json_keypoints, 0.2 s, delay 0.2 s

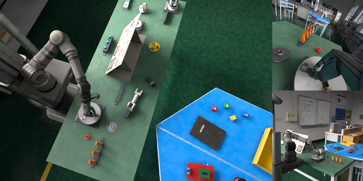R 446 -102 56, 36 -6 -93, -15 -99 1, 3, tips 14 27 105, 13 49 106, 6 37 56. Base. Camera 789 -223 1212, -10 30 -95, 95 31 0
{"arm": {"points": [401.9, -94.9, 167.4, 447.4, -90.9, 55.8, 443.9, -113.6, 55.9], "thumb": [13.9, 27.4, 105.0], "index": [13.1, 49.2, 106.1], "middle": [5.8, 36.9, 56.1]}, "base": [0.0, 0.0, 0.000]}

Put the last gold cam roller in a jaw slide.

{"arm": {"points": [402.1, -94.7, 165.0, 447.7, -90.0, 53.4, 444.1, -114.0, 53.5], "thumb": [13.9, 26.4, 105.0], "index": [13.1, 50.2, 106.1], "middle": [5.8, 36.8, 56.7]}, "base": [0.2, 0.0, 0.000]}
